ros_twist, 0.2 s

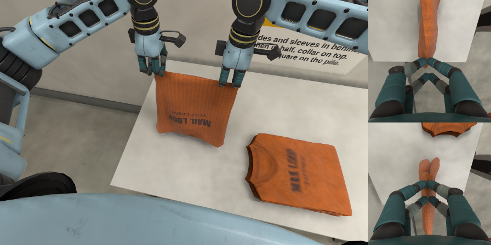R 479 -42 1162, 0 0 -100, -100 1 0, 0, tips 18 -13 130, 19 2 130, -19 5 131, -19 -12 130. L 480 176 1164, 0 1 -100, -100 1 0, 0, tips 19 2 130, 19 -12 130, -19 -7 132, -19 4 132. Base. Head 12 60. Camera 120 14 1529, 48 10 -87, 20 -98 0

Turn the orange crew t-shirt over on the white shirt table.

right_twist: {linear: {x: 0.002, y: 0.003, z: 0.090}, angular: {x: 0.00, y: 0.00, z: 0.00}}
right_gripper: {position: 0.000}
right_thumb: {thumb_x: 0.000, thumb_y: 0.000, thumb_z: 0.000}
right_index: {index_x: 0.000, index_y: 0.000, index_z: 0.000}
right_middle: {middle_x: 0.000, middle_y: 0.000, middle_z: 0.000}
right_ring: {ring_x: 0.000, ring_y: 0.000, ring_z: 0.000}
left_twist: {linear: {x: -0.001, y: 0.000, z: 0.089}, angular: {x: 0.00, y: 0.00, z: 0.00}}
left_gripper: {position: 0.000}
left_thumb: {thumb_x: 0.000, thumb_y: 0.000, thumb_z: 0.000}
left_index: {index_x: 0.000, index_y: 0.000, index_z: 0.000}
left_middle: {middle_x: 0.000, middle_y: 0.000, middle_z: 0.000}
left_ring: {ring_x: 0.000, ring_y: 0.000, ring_z: 0.000}
cmd_vel: {linear: {x: 0.000, y: 0.000}, angular: {z: 0.00}}
head: {pan: 0.00, tilt: 0.00}
